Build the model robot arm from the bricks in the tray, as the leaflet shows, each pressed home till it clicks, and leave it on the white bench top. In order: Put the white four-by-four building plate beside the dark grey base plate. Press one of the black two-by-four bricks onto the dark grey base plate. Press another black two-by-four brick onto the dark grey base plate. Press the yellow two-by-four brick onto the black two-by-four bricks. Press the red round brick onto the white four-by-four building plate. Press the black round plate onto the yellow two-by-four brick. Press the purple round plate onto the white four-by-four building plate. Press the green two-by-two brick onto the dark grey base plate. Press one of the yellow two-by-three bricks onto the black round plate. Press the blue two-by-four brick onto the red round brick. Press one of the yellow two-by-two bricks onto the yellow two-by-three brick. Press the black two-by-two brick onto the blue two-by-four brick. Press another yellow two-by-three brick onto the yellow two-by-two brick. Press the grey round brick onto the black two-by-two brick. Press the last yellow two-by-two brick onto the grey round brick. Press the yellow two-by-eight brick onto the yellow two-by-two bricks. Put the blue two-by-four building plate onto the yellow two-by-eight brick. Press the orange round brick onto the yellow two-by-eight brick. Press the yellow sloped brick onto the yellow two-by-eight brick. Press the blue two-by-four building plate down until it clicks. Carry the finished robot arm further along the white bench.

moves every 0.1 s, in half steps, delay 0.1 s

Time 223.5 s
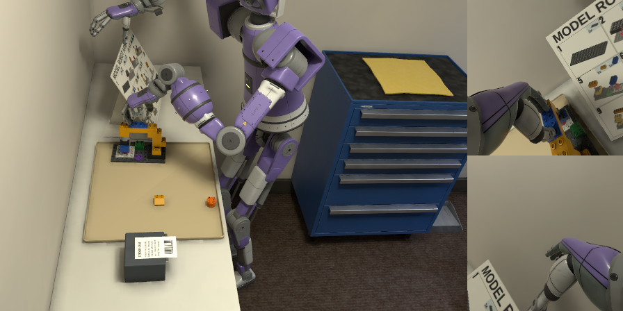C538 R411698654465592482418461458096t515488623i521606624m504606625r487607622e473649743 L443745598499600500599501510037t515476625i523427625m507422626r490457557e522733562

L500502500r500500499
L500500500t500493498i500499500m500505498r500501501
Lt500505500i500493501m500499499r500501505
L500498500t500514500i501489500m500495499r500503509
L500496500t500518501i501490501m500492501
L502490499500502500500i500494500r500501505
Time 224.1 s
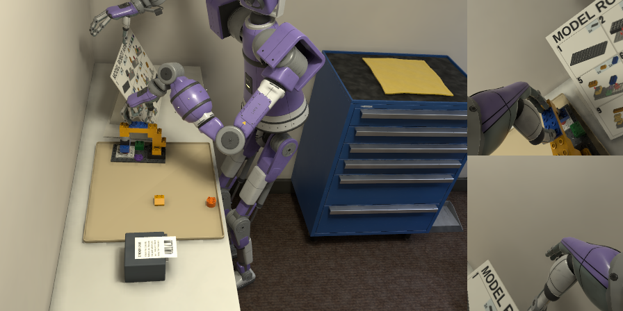C538 R410698654465592482418461458096t515488623i521606624m504606625r487607622e473649743 L444745598500600500599500510049t515483625i523419625m507419625r490459563e521733562

L513484491500508500500i500498500r500500502
L526482478500516500500
L542494462500526500500
L554510451502532499500
L561522447502536499500
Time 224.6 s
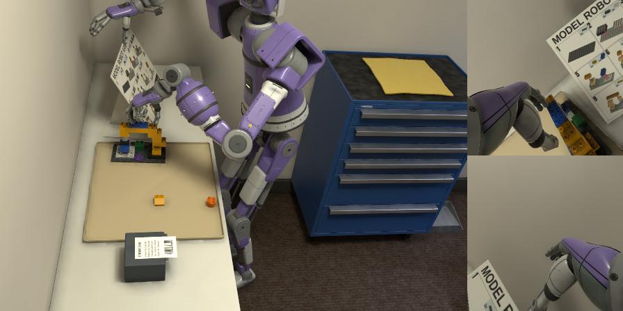C538 R410698654465592482418461458096t515488623i521606624m504606625r487607622e473649743 L451742592500600499600500495060t515491625i524416625m507416626r490460566e526732556

L561526447500538500500
L561528447500538500500
L559526448501538497500
L559526448501536497500
L559528445502536499500
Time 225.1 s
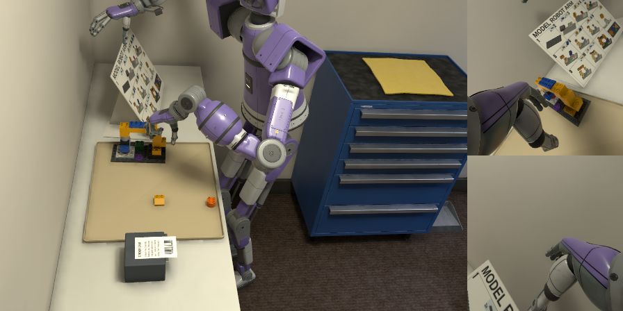C538 R410698654465592482418461458096t515488623i521606624m504606625r487607622e473649743 L467749578500600499592500460061t515491625i524416625m507416626r490460566e550729542

L561528447502538499500
L561528447500538500500
L561528447500536500500
L559528445500536500500
L558526446500538500500
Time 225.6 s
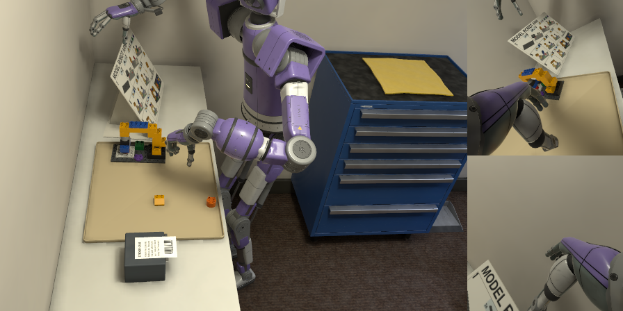C538 R410698654465592482418461458096t515488623i521606624m504606625r487607622e473649743 L484756563499600500572500431061t515491625i524416625m507416626r490460566e570720535

L559526448499538498500
L561528447499538498500
L559528448499538498500
L561526447499538498500
L559528448501536497500
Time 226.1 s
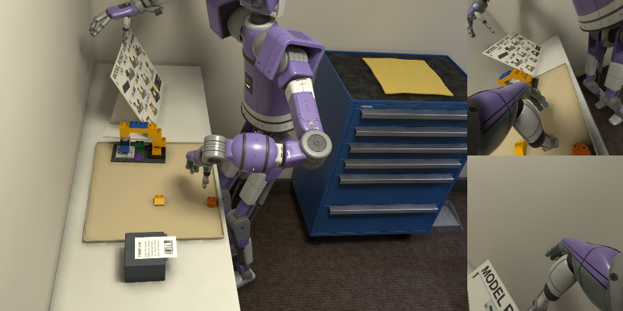C538 R410698654465592482418461458096t515488623i521606624m504606625r487607622e473649743 L501763548499600500543500410061t515491625i524416625m507416626r490460566e580713532

L545528460500528500500
L532526473500520500500
L519522485499512498500
L507516493499506498500
L502508496
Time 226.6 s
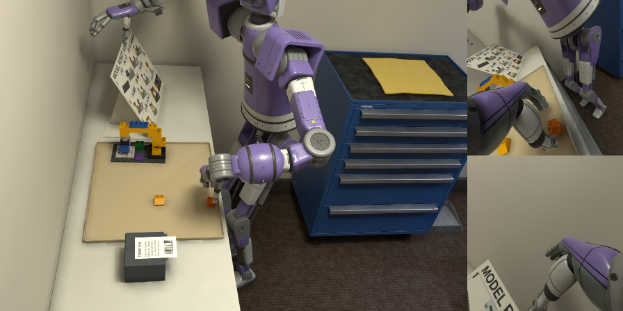C538 R410698654465592482418461458096t515488623i521606624m504606625r487607622e473649743 L511770540500600500523501403061t515491625i524416625m507416626r490460566e583711532

hold
hold
L499504498500496500500t500497500i500503500m500503500
L496510498500494500500t500495500i500505500m500505500
L497524499i500505500m500505500
L500534500t500496500i500505500m500505500
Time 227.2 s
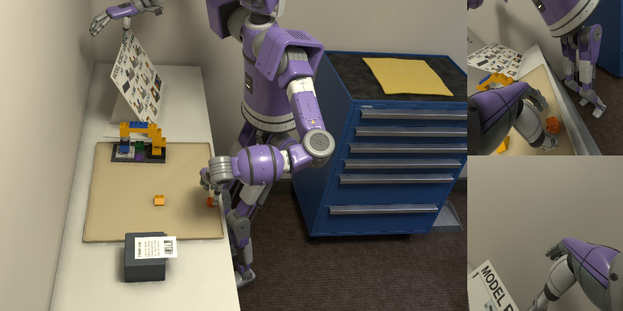C538 R410698654465592482418461458096t515488623i521606624m504606625r487607622e473649743 L511772540500600500525500403056t515489625i524418625m507418626r490460566e582712533

L500528500t500496500
L500516500m500502499
L500508500t500499500
Lt500498500i500502500m500501500
Lt500499500i500501500m500500501
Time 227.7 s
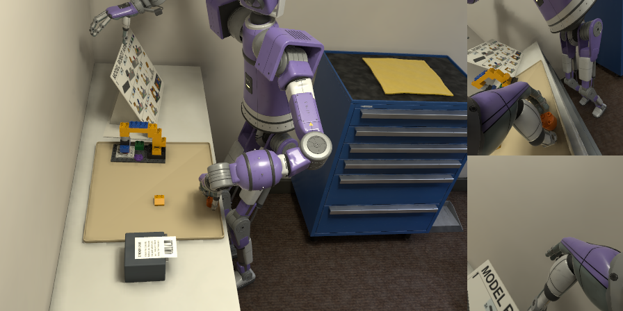C538 R410698654465592482418461458096t515488623i521606624m504606625r487607622e473649743 L511778540500600500526500403046t515484625i524423625m507423625r490460566e581715534

hold
Lt500497500i500503500m500503500
Lt500495500i500505500m500506500
Lt500495500i500505500
Lt500495500i500505500m500506500
Lt500495500i500505500m500506500
